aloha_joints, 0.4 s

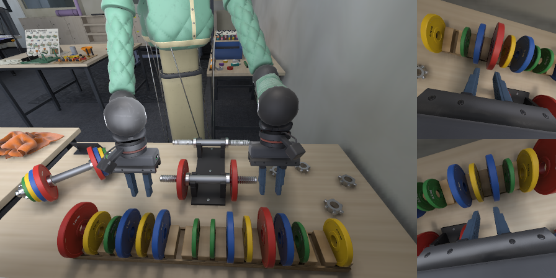R joints 25 10 -11 92 9 -104 28, 841 -256 953, 19 -6 -98, -31 -95 0, 29. L joints 39 9 -32 77 23 -87 11, 944 63 968, 32 -10 -94, -31 -95 0, 29. Torso joints 910. Base. Camera 1212 -159 1365, -78 19 -59, 26 96 -3
[0.679, 0.164, -0.558, 1.349, 0.403, -1.512, 0.188, 0.26, 0.436, 0.176, -0.187, 1.603, 0.154, -1.810, 0.494, 0.26, 0.910, 0.000, 0.000, 0.000]

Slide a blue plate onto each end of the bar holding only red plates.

[0.746, 0.149, -0.545, 1.212, 0.418, -1.452, 0.133, 0.26, 0.431, 0.218, -0.178, 1.584, 0.128, -1.657, 0.471, 0.26, 0.910, 0.000, 0.000, 0.000]
